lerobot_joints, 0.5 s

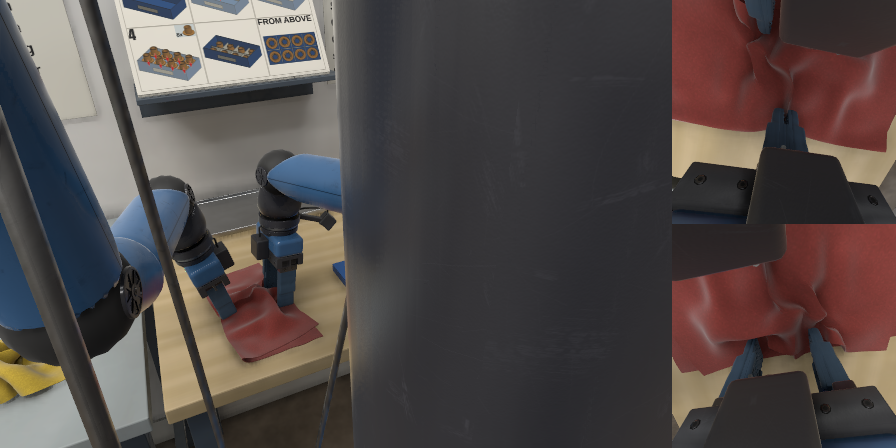R joints -22 12 73 7 -82 -77, 469 -30 18, -2 13 -99, 99 13 0, 53. L joints -15 5 81 12 -81 -69, 456 68 21, 3 -23 -97, -99 -13 0, 3. Torso joints 842. Base. Camera -196 108 500, 82 -32 -47, -39 -92 -5
{"right_j1.pos": -21.7, "right_j2.pos": 11.7, "right_j3.pos": 72.6, "right_j4.pos": 7.4, "right_j5.pos": -82.3, "right_j6.pos": -76.5, "right_grip.pos": 57, "left_j1.pos": -14.7, "left_j2.pos": 4.7, "left_j3.pos": 81.3, "left_j4.pos": 12.4, "left_j5.pos": -81.1, "left_j6.pos": -69.3, "left_grip.pos": 3, "t1.pos": 841.9, "forward.pos": 0.0, "left.pos": 0.0, "turn_left.pos": 0.0}

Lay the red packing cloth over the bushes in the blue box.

{"right_j1.pos": -21.8, "right_j2.pos": 12.0, "right_j3.pos": 71.2, "right_j4.pos": 7.4, "right_j5.pos": -81.2, "right_j6.pos": -76.6, "right_grip.pos": 48, "left_j1.pos": -14.7, "left_j2.pos": 4.8, "left_j3.pos": 81.1, "left_j4.pos": 12.5, "left_j5.pos": -81.0, "left_j6.pos": -69.3, "left_grip.pos": 0, "t1.pos": 841.8, "forward.pos": 0.0, "left.pos": 0.0, "turn_left.pos": 0.0}
